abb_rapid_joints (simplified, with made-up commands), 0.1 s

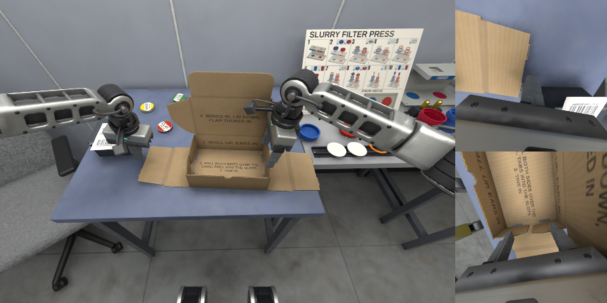R joints 58 33 -67 93 -111 89 -36, 453 -115 85, -1 14 -99, 100 0 -1, 74. L joints 76 45 -101 84 -103 73 -140, 477 282 35, 0 11 -99, 6 99 11, 0. Torso joints 432. Base. Head 0 52. Camera 113 1 518, 62 0 -79, 0 -100 0
T_ROB_R: MoveAbsJ [57.5,32.6,-66.8,93.4,-111.2,89.2,-36.0], v10, fine, tool0;
T_ROB_R: g_MoveTo 74.1;
T_ROB_L: MoveAbsJ [76.4,45.4,-101.0,84.1,-102.6,73.0,-140.5], v10, fine, tool0;
T_ROB_L: g_MoveTo 0.0;
Set_torso [432.0];
Set_base [0.0,0.0,0.0];
Set_head [0.1,51.9];

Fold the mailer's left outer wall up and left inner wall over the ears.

T_ROB_R: MoveAbsJ [56.6,31.8,-67.6,91.0,-111.1,88.5,-37.4], v100, fine, tool0;
T_ROB_R: g_MoveTo 74.6;
T_ROB_L: MoveAbsJ [76.2,45.2,-101.1,83.6,-102.7,72.6,-140.7], v40, fine, tool0;
Set_torso [431.1];
Set_head [-0.1,51.7];
